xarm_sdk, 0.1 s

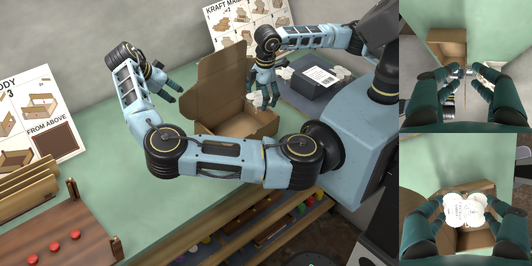R 468 -71 925, -1 -1 -100, -98 20 0, 70, tips 19 -44 131, 19 43 131, -19 44 131, -19 -45 131. L 552 223 1041, 0 -64 -77, 100 2 -2, 21, tips 19 19 131, 19 -18 131, -19 -19 131, -19 19 131. Base. Camera -277 773 1808, 57 -45 -69, -62 -79 0
right.set_servo_cartesian([467.7, -71.2, 924.6, 179.8, -0.5, -101.6])
right.set_gripper_position(534)
right.move_thumb(19.0, -43.8, 131.4)
right.move_index(18.6, 42.6, 131.2)
right.move_middle(-18.6, 43.6, 131.4)
right.move_ring(-18.6, -44.7, 131.2)
left.set_servo_cartesian([552.2, 222.7, 1040.5, -178.5, 40.0, 91.9])
left.set_gripper_position(161)
left.move_thumb(18.7, 18.9, 131.0)
left.move_index(18.6, -18.5, 130.8)
left.move_middle(-18.6, -18.6, 130.9)
left.move_ring(-18.6, 19.0, 130.8)
base.move(0.0, 0.0, 0.0)

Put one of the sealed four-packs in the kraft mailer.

right.set_servo_cartesian([468.0, 3.0, 925.0, 180.0, -0.1, -93.6])
right.set_gripper_position(421)
right.move_thumb(18.9, -33.0, 131.4)
right.move_index(18.6, 23.3, 129.9)
right.move_middle(-18.6, 23.9, 130.1)
right.move_ring(-18.6, -23.7, 130.1)
left.set_servo_cartesian([552.1, 222.7, 1040.8, -178.5, 40.1, 91.9])
left.set_gripper_position(164)
left.move_thumb(18.7, 18.9, 131.1)
left.move_index(18.6, -18.8, 130.9)
left.move_middle(-18.6, -18.7, 130.8)
left.move_ring(-18.6, 19.3, 130.9)
